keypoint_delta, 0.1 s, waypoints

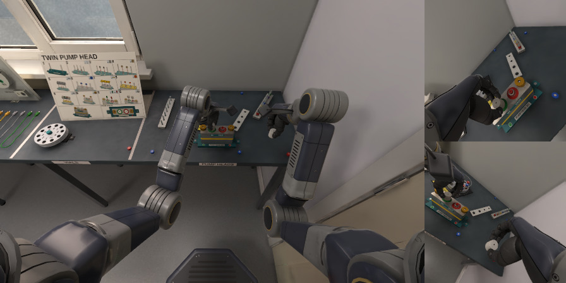R 206 442 390, 0 100 0, -1 0 100, 18, tips 15 30 124, 24 62 126, 6 63 125, -10 43 56, -22 41 51. L -1 523 493, -1 100 -2, -27 -2 -96, 18, tips 15 -30 124, 24 -63 125, 6 -64 125, -10 -43 56, -22 -42 51. Base. Head 0 52. Camera 636, 0 79 61, 100 0 0

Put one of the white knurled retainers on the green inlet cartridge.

R501501500499500514499500486t501511497i499493498m500495498r500499501l501499501 L500499499492501524508500480t501490497i499506498m500504499r499501501l501501501 B500500500 E503500
